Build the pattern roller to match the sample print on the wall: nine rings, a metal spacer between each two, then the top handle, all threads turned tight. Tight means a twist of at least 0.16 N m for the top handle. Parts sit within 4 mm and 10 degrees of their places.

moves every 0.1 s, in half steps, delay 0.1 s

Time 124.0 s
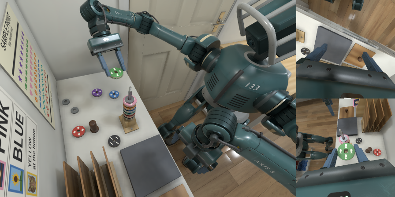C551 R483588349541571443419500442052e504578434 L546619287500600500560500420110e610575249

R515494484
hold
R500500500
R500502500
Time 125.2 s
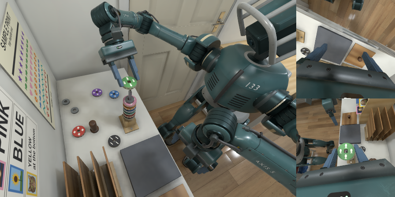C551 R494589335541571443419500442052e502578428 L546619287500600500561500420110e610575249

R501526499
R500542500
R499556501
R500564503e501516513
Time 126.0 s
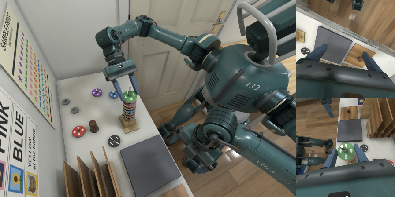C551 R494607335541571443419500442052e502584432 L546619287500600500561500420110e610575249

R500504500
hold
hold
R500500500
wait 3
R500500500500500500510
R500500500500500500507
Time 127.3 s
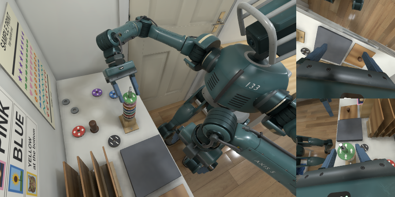C551 R494608335541571443419500442060e502584433 L546619287500600500561500420110e610575249

R468500536500502500487
R441504554500508500500
R418516561500516500500
R403532556500522500500
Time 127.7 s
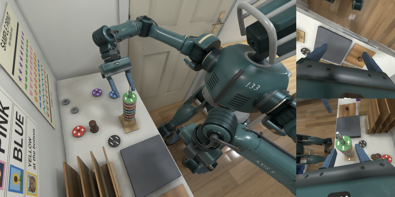C551 R485608343539571441416500445051e504586437 L546619287500600500561500420110e610575249

R395546544500528500500
R392554534500534500500
R389558528500538500500e499508496
R390560520500542500500
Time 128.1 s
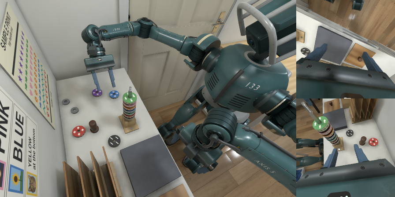C551 R460620354523570433405500468051e504589438 L546619287500600500561500420110e610575249

R390564514501546501500
R392572507501546501500
R397576501500544500500
R408580493500540500500
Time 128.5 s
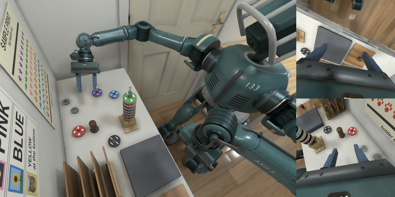C551 R437634356501571429400501500051e502593432 L546619287500600500561500420110e610575249

R427576487501534501500
R456560480501522501500
R483536481
R495516488499504501500
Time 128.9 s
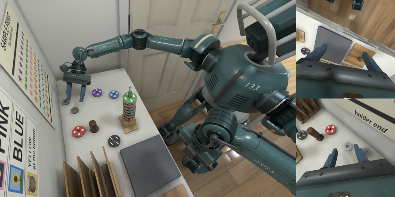C551 R427647354489571430401500516051e500599424 L546619287500600500561500420110e610575249

hold
hold
hold
R499510490
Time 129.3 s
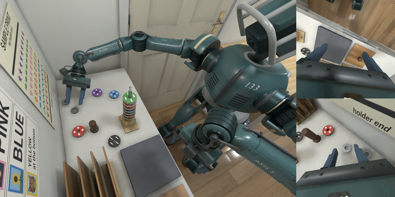C551 R426648353488571430401500517051e500599424 L546619287500600500561500420110e610575249

R498522480
R496530474
R496530477
R497524484
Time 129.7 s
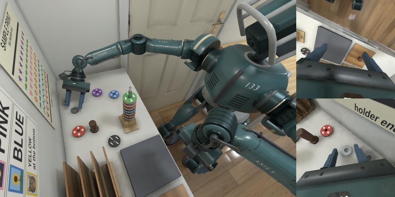C551 R426653348488571430401500517051e499602418 L546619287500600500561500420110e610575249

R498518491500500500474
R499510496
R501504499
hold
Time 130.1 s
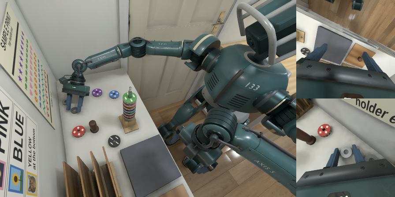C551 R425656347488571430401500517035e499604416 L546619287500600500561500420110e610575249

hold
hold
R500496500
R501480501500498500500
R508456501500494500500
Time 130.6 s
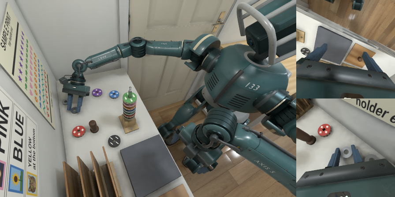C551 R425655347488571430401500517034e499603417 L546619287500600500561500420110e610575249

R530424500500486500500
R554402501500476500500
R572390503500468500500e508448549
R583390504501466499500e511448543
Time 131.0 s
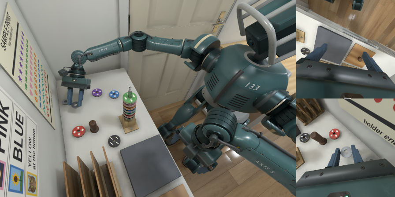C551 R435635347499571429400500501034e500594425 L546619287500600500561500420110e610575249

R592394504501466499500
R594400507499466499500
R597398508499466499500
R600402508500466500500
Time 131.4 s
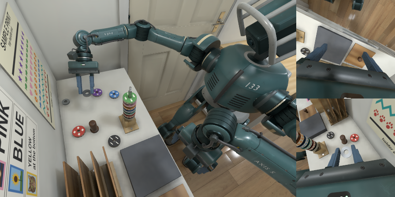C551 R455613349516571431403500477034e503586434 L546619287500600500561500420110e610575249

R602408504500466500500
R605408498500464497500
R604414488500462497500
R599424479500464500500e498470483
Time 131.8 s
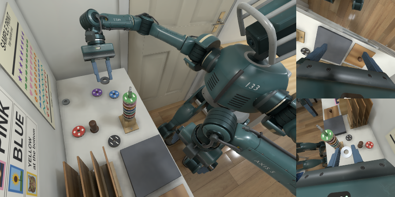C551 R474596349530571436410500457034e504581436 L546619287500600500561500420110e610575249

R575450474500474500500e496472477
R547474472499484499500
R521494481
hold
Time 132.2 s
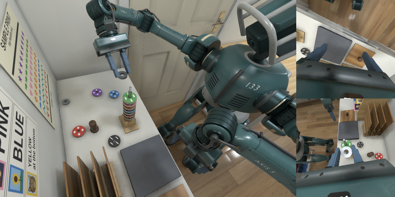C551 R488587343541571442418500442034e504577432 L546619287500600500561500420110e610575249

R500500500500500500500
hold
R500500497
R509502486
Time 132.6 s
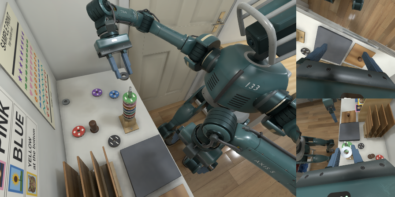C551 R488587343541571442418500442034e503577432 L546619287500600500561500420110e610575249

R519502473
R526504463
R526506463
R520508474
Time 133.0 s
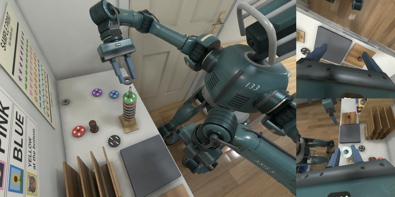C551 R494588335541571442419500442034e503577429 L546619287500600500561500420110e610575249

R511512488
R503516495
R501522499
R500534500
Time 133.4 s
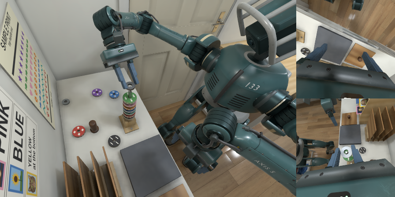C551 R495592334541571442418500442034e502578429 L546619287500600500561500420110e610575249

R499546501
R499554501
R500552500
R500538500
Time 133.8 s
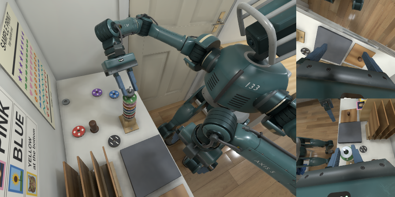C551 R495602334541571442418500442034e502583431 L546619287500600500561500420110e610575249

R500522500
R500510500
hold
hold
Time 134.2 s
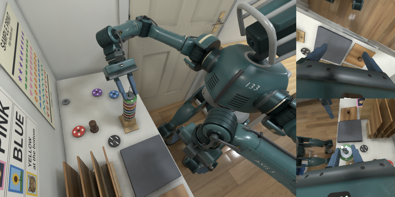C551 R495605334541571442418500442034e502584432 L546619287500600500561500420110e610575249

R500502500501500499510
R500502500501500499506
hold
hold
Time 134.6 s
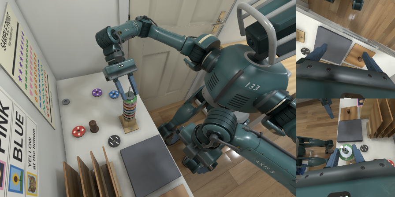C551 R495605334541571443418501442040e502584432 L546619287500600500561500420110e610575249

R494498508499500501507e502492506
R483496523
R466498546501502501524
R445504570504502502500
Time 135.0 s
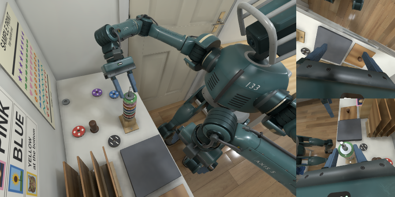C551 R489605341540571443418500443060e503583435 L546619287500600500561500420110e610575249

R427516586505502503500
R418534588507502505500
R417552584508504506500
R416560580512506508500
